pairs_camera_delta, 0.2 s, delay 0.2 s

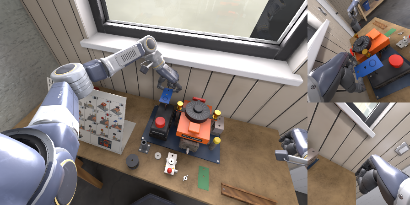R 490 146 530, 19 31 93, 39 -90 22, 0, tips 21 44 80, 17 48 125, 6 44 74, -10 40 66, -22 38 60. L 72 -56 688, 0 65 76, -95 -24 20, 25, tips 16 -19 107, 16 -75 108, 6 -45 63, -11 -43 56, -22 -41 51. Base. Camera 688, 0 -65 -76

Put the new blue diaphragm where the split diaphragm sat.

R: position x=+0 y=+0 z=+0 thumb thumb_x=+0 thumb_y=+0 thumb_z=+0 index index_x=-1 index_y=+1 index_z=+0 middle middle_x=+0 middle_y=+0 middle_z=+1 ring ring_x=+0 ring_y=+0 ring_z=+0 little little_x=+0 little_y=+0 little_z=+0 | L: position x=-1 y=+8 z=+6 rotation rx=-0.1 ry=-0.9 rz=-1.0 grip=-15 thumb thumb_x=+1 thumb_y=-12 thumb_z=-4 index index_x=+2 index_y=+12 index_z=-4 middle middle_x=+0 middle_y=+0 middle_z=+1 ring ring_x=+0 ring_y=+1 ring_z=+0 little little_x=+1 little_y=+0 little_z=+1 | base forward=+0 left=+0 turn_left=+0.0
